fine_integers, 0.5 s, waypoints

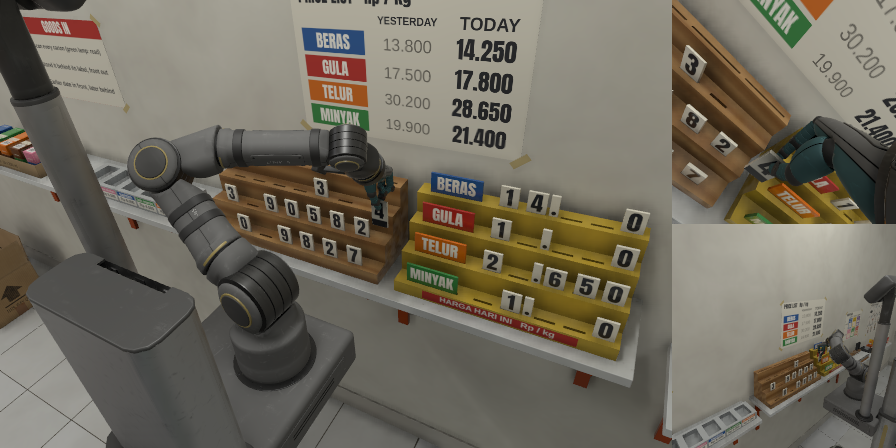R 386 -54 1049, 7 0 -100, 100 -7 6, 0, tips 12 30 104, 14 44 106, 6 36 60. Base. Camera -345 -439 1585, 68 46 -57, 51 -86 -9
38594,-5430,104878,22654,21156,788,0,1246,2983,10445,1380,4448,10568,565,3636,6008,0,0,0

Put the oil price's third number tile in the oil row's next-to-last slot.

35253,-26049,102071,22663,21094,734,0,1275,3225,10379,1420,4185,10489,563,3635,5996,4,0,0
